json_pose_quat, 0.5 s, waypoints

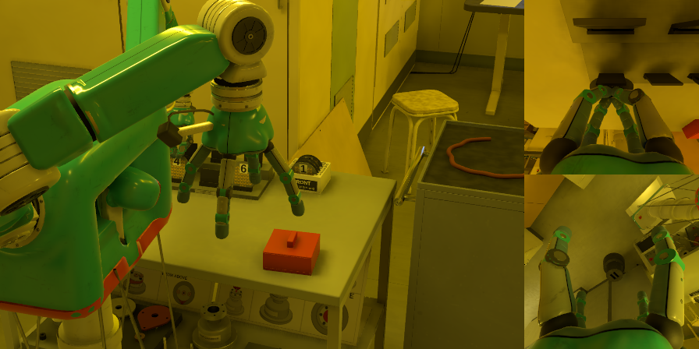R 417 -311 1355, 0 0 -100, -1 100 0, 126, tips 0 -73 123, 72 0 123, 0 72 123, -72 0 123. L -52 644 970, -1 -24 -97, 73 66 -18, 3, tips 0 8 124, 8 0 124, 0 -9 125, -9 0 124. Base. Camera 664 -1104 1777, -24 87 -42, 97 26 -1
{"right": {"position": [0.417, -0.311, 1.355], "rotation": [0.001, 0.004, -1.000, -0.001], "gripper": 0.126, "thumb": [0.000, -0.073, 0.123], "index": [0.072, 0.000, 0.123], "middle": [0.000, 0.072, 0.123], "ring": [-0.072, 0.000, 0.123]}, "left": {"position": [-0.052, 0.644, 0.970], "rotation": [0.042, 0.395, 0.911, -0.115], "gripper": 0.003, "thumb": [0.000, 0.008, 0.124], "index": [0.008, 0.000, 0.124], "middle": [0.000, -0.009, 0.125], "ring": [-0.009, 0.000, 0.124]}, "base": [0.000, 0.000, 0.000]}

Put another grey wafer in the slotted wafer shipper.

{"right": {"position": [0.418, -0.311, 1.355], "rotation": [0.001, 0.000, -1.000, 0.000]}, "left": {"position": [-0.042, 0.660, 1.023], "rotation": [0.041, 0.393, 0.911, -0.116], "gripper": 0.000, "thumb": [0.000, -0.002, 0.117], "index": [-0.011, 0.000, 0.113], "middle": [0.000, 0.009, 0.113], "ring": [0.008, 0.000, 0.114]}}
